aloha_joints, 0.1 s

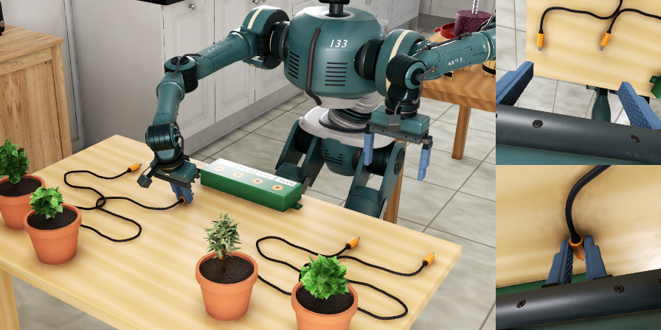R joints 82 13 -94 47 -81 100 -147, 531 -133 776, -38 -2 -93, 2 -100 1, 16. L joints -34 124 35 96 117 -84 25, 445 372 974, 0 0 -100, 0 -100 0, 110. Torso joints 287. Base. Camera 1691 837 1613, -74 -50 -44, -56 83 1
[-0.588, 2.162, 0.617, 1.682, 2.046, -1.466, 0.428, 1.00, 1.430, 0.228, -1.633, 0.819, -1.406, 1.738, -2.563, 0.15, 0.287, 0.000, 0.000, 0.000]

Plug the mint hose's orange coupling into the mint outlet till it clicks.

[-0.588, 2.161, 0.617, 1.682, 2.046, -1.467, 0.427, 1.00, 1.463, 0.335, -1.627, 1.047, -1.447, 1.650, -2.440, 0.00, 0.287, 0.000, 0.000, 0.000]
